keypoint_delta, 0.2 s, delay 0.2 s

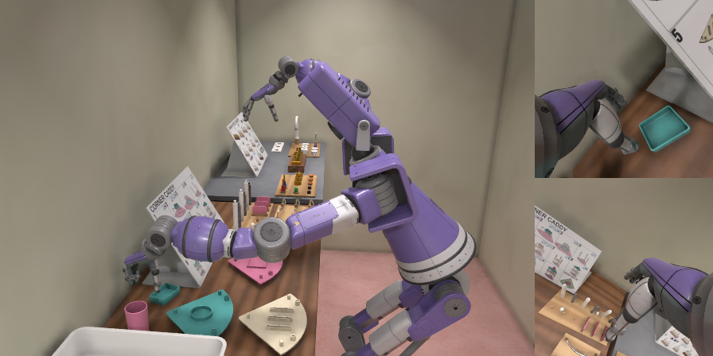R -30 357 1785, 0 100 0, -99 0 14, 96, tips 15 -12 123, 21 106 124, 4 106 125, -13 107 122. L -366 719 1184, 0 100 0, 87 0 -49, 74, tips 15 -2 124, 24 -91 126, 6 -92 125, -10 -41 66. Base. Camera 1566, 0 32 95, 100 1 0

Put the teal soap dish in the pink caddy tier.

L513500509497500503504500498t500500500i500500500m500500500r500500500 B500500500
